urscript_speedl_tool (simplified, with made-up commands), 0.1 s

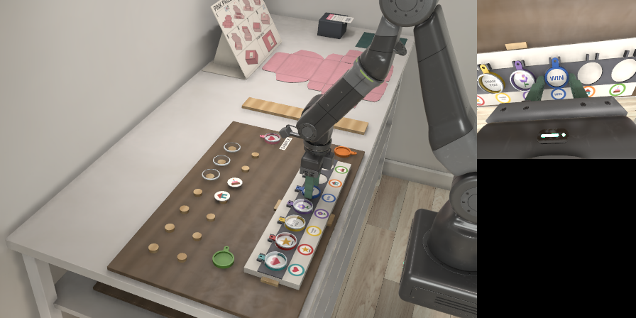R 210 837 1097, 0 100 0, 39 0 92, 50. Base. Camera 886, 1 56 83, 100 -2 0

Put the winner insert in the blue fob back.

speedl(in_tool([0.000, 0.000, 0.000, 0.00, 0.00, 0.00]), a=5)
rq_move(128)
set_base([0.000, 0.000, 0.00])
